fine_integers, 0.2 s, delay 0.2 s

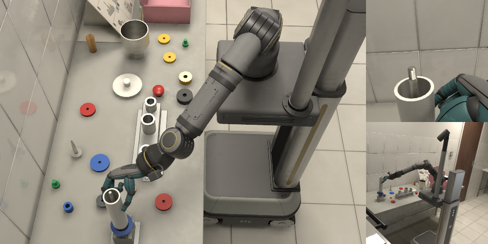R 431 521 226, 24 69 -68, 94 -34 -1, 23, tips 11 13 105, 12 60 105, 5 38 52. Base. Camera 245 921 1214, 3 -54 -84, -100 -4 0
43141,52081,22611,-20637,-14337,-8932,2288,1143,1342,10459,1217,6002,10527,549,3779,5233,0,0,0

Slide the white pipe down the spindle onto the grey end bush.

43095,52035,21474,-20650,-14337,-8926,774,1258,2747,10262,1442,4694,10237,549,3730,5299,11,-1,4
